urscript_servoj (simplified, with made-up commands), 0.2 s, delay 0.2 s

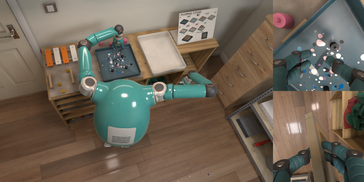R joints 108 119 -124 114 92 -51 -3, 302 -528 -14, 1 0 -100, 96 27 1, 9, tips 0 -13 144, 12 13 145, -12 12 146. L joints 107 40 -72 74 -89 91 -56, 576 67 107, 0 0 -100, -39 -92 0, 28, tips 0 23 145, 12 -22 147, -12 -22 147. Torso joints 421. Base. Camera -532 56 1476, 46 -10 -88, 2 -99 13
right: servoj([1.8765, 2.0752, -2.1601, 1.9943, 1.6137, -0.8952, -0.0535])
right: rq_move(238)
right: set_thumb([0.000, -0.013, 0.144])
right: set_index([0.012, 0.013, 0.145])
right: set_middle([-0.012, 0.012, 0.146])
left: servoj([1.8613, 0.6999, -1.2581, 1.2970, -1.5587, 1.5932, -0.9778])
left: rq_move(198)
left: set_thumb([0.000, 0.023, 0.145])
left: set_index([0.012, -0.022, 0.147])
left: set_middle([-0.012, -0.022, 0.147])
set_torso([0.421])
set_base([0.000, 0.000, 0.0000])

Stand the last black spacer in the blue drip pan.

right: servoj([1.8767, 2.0771, -2.1582, 1.9974, 1.6089, -0.8966, -0.0496])
right: rq_move(254)
right: set_thumb([0.000, 0.006, 0.135])
right: set_index([0.012, -0.007, 0.136])
right: set_middle([-0.012, -0.002, 0.139])
left: servoj([1.7939, 0.9179, -1.2348, 1.3192, -1.5444, 1.5967, -1.3970])
